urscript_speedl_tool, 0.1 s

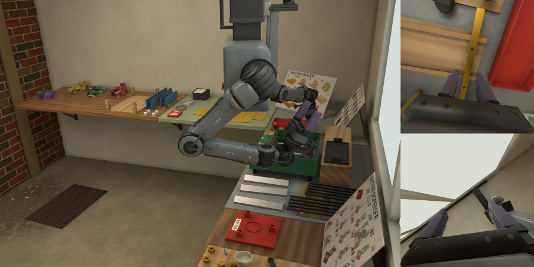R 388 449 1287, 45 -89 -3, -9 -7 99, 94. L 642 871 2177, 0 100 0, 34 0 94, 40. Base. Camera 932, -2 38 93, 100 5 0

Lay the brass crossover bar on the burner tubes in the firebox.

speedl(in_tool([0.000, 0.000, 0.000, 0.00, 0.00, 0.00]), a=5) # right
rq_move(0) # right
speedl(in_tool([-0.007, 0.006, 0.091, 0.00, 0.00, 0.00]), a=5) # left
rq_move(146) # left
set_base([0.000, 0.000, 0.00])
